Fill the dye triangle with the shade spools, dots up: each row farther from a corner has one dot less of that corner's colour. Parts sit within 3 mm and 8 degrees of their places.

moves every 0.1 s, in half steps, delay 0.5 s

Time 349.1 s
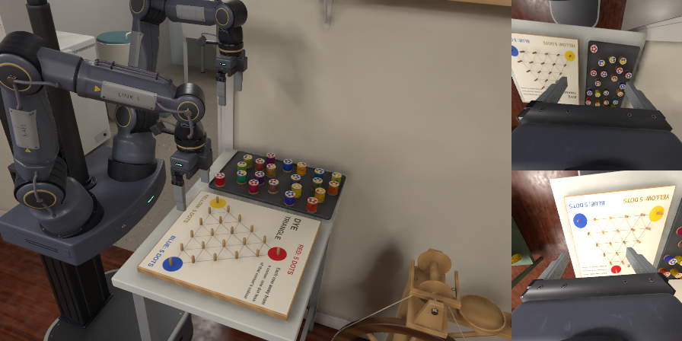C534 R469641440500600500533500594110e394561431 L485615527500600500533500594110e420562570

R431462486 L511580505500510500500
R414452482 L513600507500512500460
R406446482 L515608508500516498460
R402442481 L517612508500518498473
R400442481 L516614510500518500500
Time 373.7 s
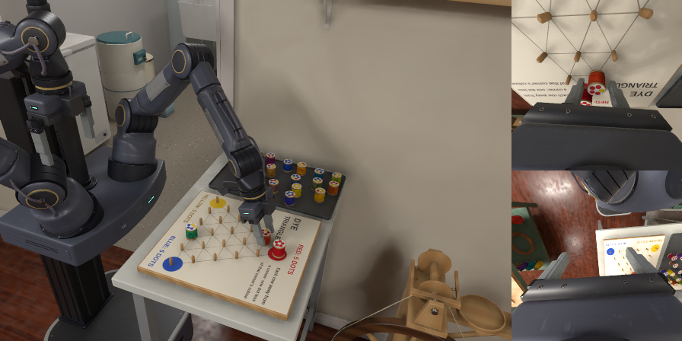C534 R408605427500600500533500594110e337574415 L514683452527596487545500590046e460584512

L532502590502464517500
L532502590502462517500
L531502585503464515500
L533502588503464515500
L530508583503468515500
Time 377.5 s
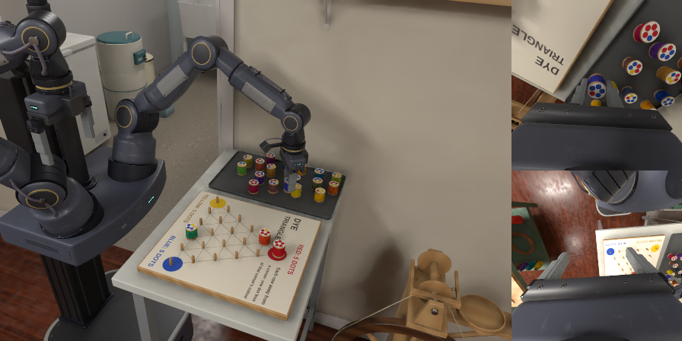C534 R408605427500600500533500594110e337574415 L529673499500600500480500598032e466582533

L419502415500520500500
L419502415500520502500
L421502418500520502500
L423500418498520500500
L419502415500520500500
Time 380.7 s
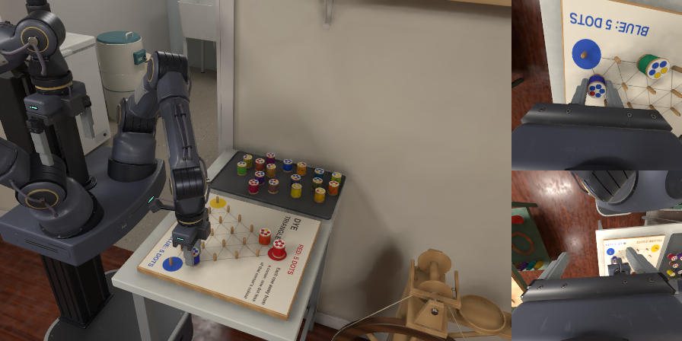C534 R408605427500600500533500594110e337574415 L467686432500600500528500596042e447586495

L500500502
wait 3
L500490502
L500474502
L501454506
L505446515
L517454541499502498500
L529474568499502496500
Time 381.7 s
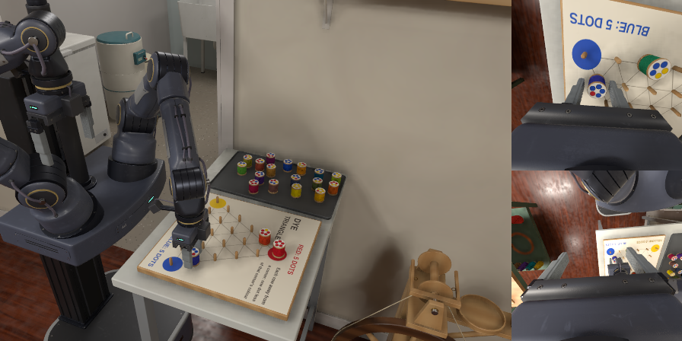C534 R408605427500600500533500594110e337574415 L467686432500600500528500596046e447586495

L541490590497502495500
L546498601497502493500
L549502608497504493500
L547500606499504494500
L547500606499502494500
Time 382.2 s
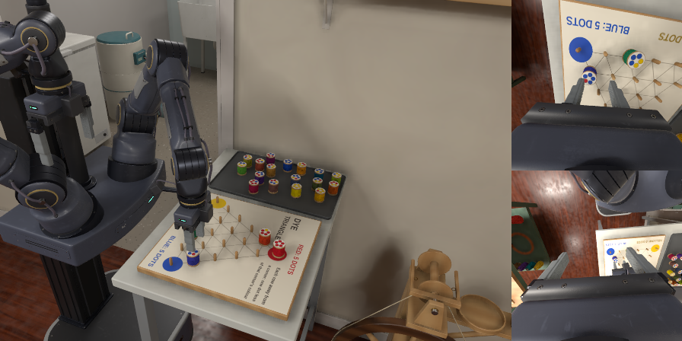C534 R408605427500600500533500594110e337574415 L469675438501600500529500596046e446580501

L545502605498504491500
L547502606498504491500
L547502608498504491500
L545502605497502493500
L544502601497502493500
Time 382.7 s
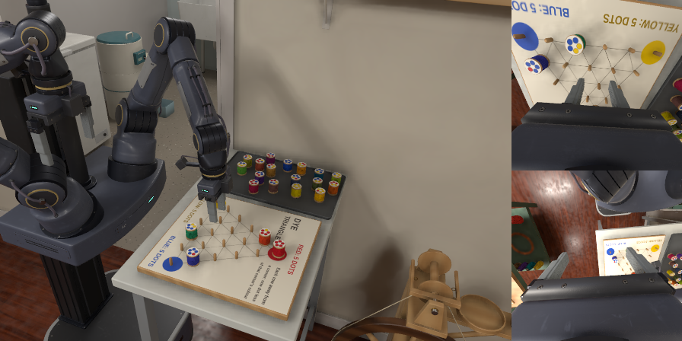C534 R408605427500600500533500594110e336574415 L481673465507600497531500595046e447571521

L545502597499502494500
L539504587499502494500
L535508578499502496500
L528514566499502496500
L523520553
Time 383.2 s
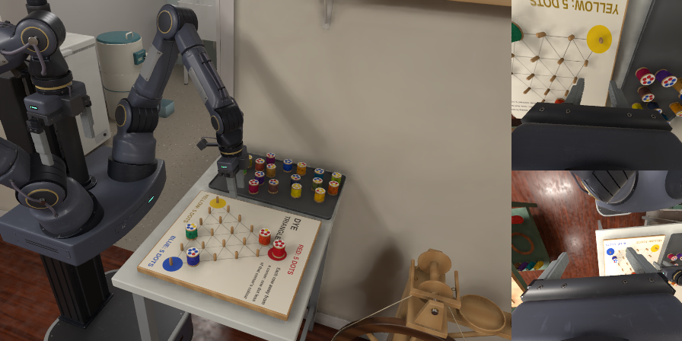C534 R408605427500600500533500594110e336574415 L495674495514599494534501594046e446566543

L516526537
L511528523
L505526514
L501518506
L500510502
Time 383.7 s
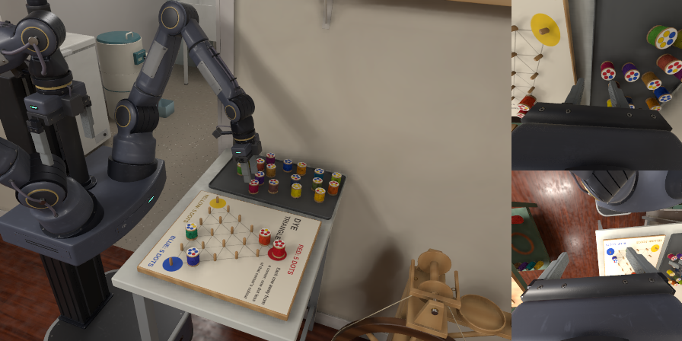C534 R408605427500600500533500594110e336574415 L503676513518598493536500593046e445566552

hold
hold
hold
L498514500
L498528500
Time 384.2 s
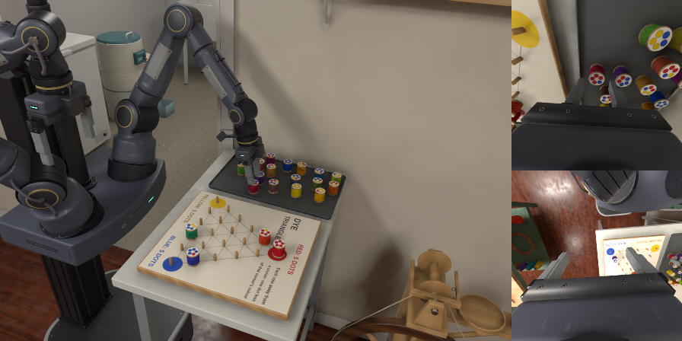C534 R408605427500600500533500594110e337574415 L505681518518598493536500593046e449568552

L500540500
L500540500499502498481
L498530500
L498518501500500500500
hold
hold
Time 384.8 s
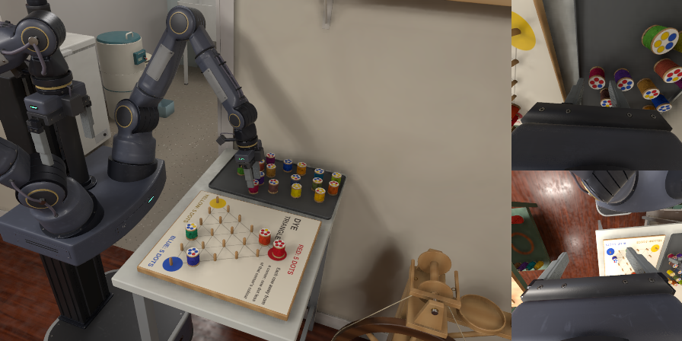C534 R408605427500600500533500594110e337574415 L505686518518598493536500593046e452570550

hold
hold
L500502500
L500502500500500500492
hold
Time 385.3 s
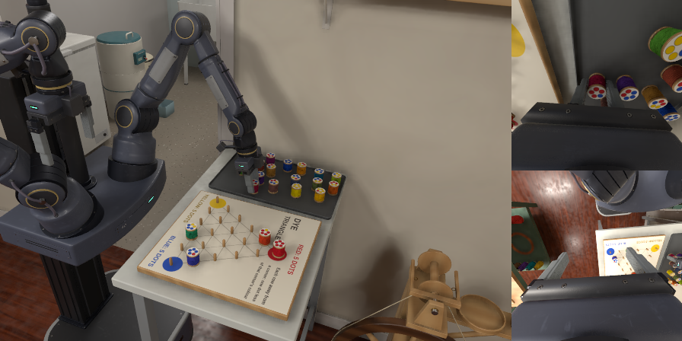C534 R408605427500600500533500594110e337574415 L505690518518598493537500593032e454571549

hold
L500488500
L500472500
L499444498
L498428491
L501424471
L503438445
L503462417
L504486396
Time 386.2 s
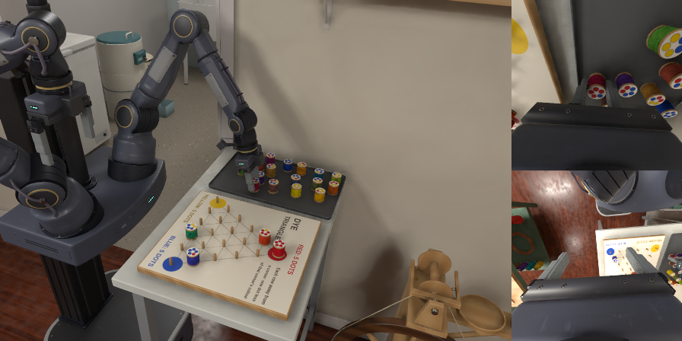C534 R408605427500600500533500594110e337574415 L505687518519598493536500593032e452570550

L504498386e531516437
L505500384
L505502384
L505502384
L503502382
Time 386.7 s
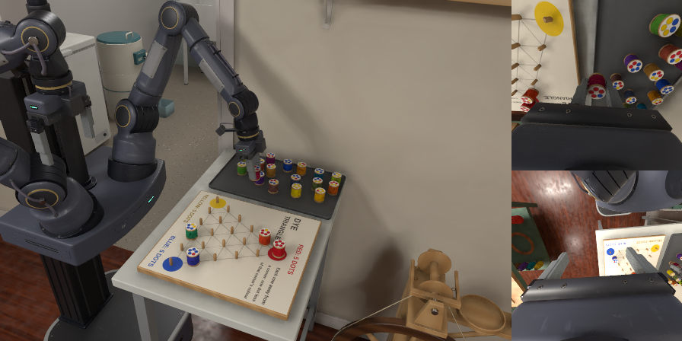C534 R408605427500600500533500594110e337574415 L505671507518598493537500593032e446566550

L504502386
L504502386
L504502388
L503508400
L504516423
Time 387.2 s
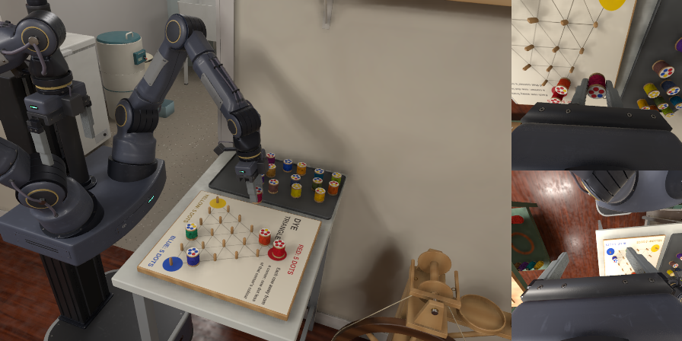C534 R408605427500600500533500594110e337574415 L507670473518598493536500593032e454573527

L502522449
L501524471
L500518490
L500510498
L500504502
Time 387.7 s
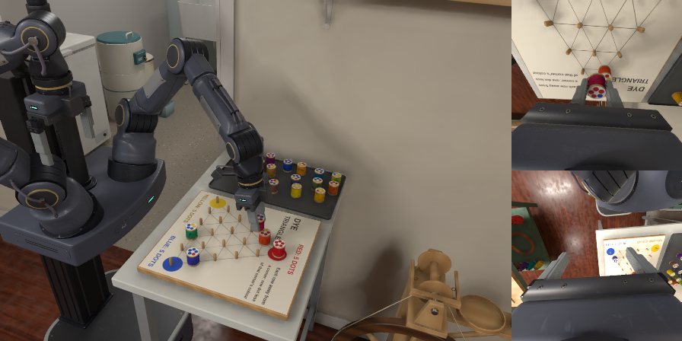C534 R408605427500600500533500594110e337574415 L508671445518598493537500593032e458584507

hold
hold
hold
L500516502
L499532504
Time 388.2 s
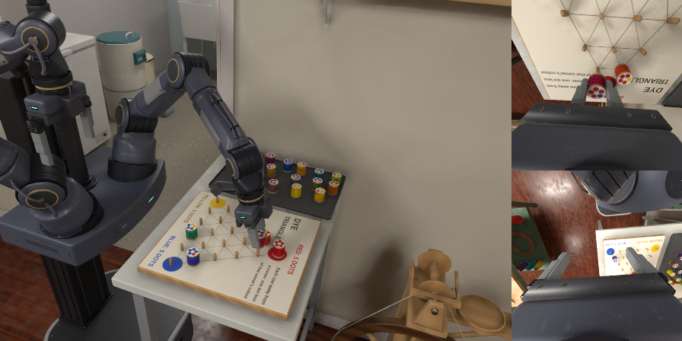C534 R408605427500600500533500594110e336574415 L509675439518598493537500593032e458588504

L499544504
L498544501
L498534500
L500520500500500500514
L500510502
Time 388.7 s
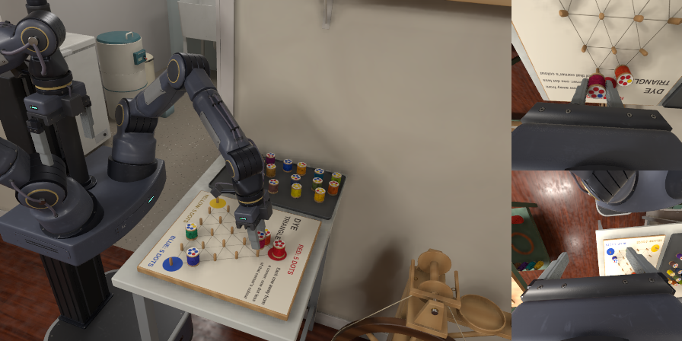C534 R408605427500600500533500594110e336574415 L509679439518598493537500593032e459589503

L500506502
hold
hold
hold
hold
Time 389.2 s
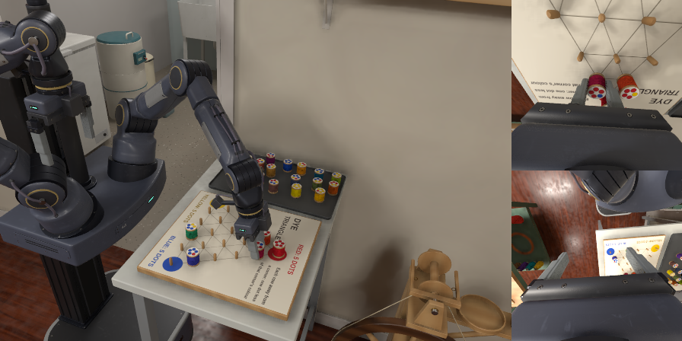C534 R408605427500600500533500594110e337574415 L509686439518598493537500593032e460592501

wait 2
L498488500
L500474502
L501454506
L500444516
L504452542500500502500
L510472572501500504500
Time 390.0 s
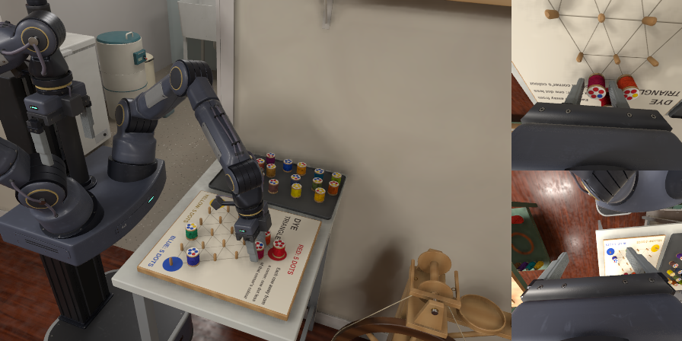C534 R408605427500600500533500594110e337574415 L509686440518598493537500593046e460592501

L516490598503500507500
L517498611504500507500
L516502615504500507500
L516502615504500507500
L517500613504500509500
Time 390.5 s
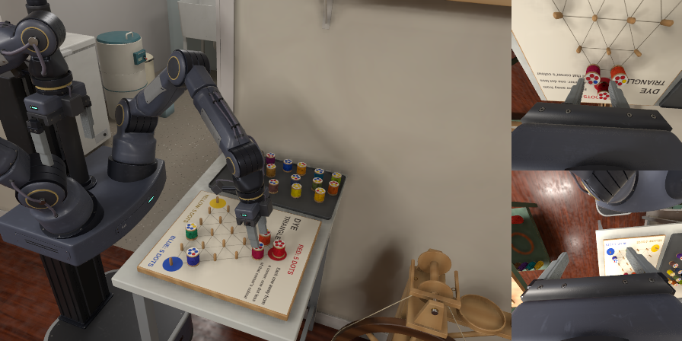C534 R408605427500600500533500594110e337574415 L509675443518598493537500593046e458586507

L518502617504500509500
L516502615504500509500
L515502610504500509500
L515502604503500507500
L513504593503500507500
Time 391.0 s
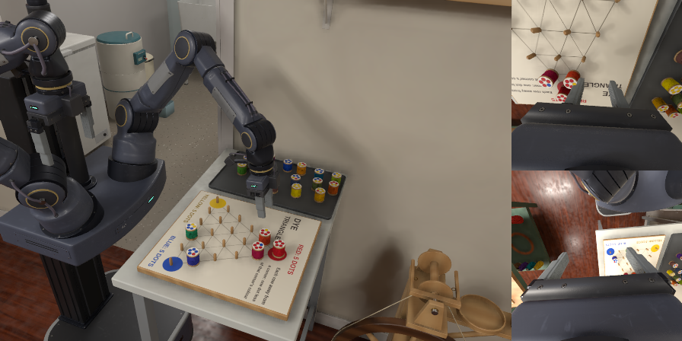C534 R408605427500600500533500594110e336574415 L513674471512599495537500593046e460578525

L511508583503500505500
L510516570503498505500
L507524557
L507528541501500502500
L504528526
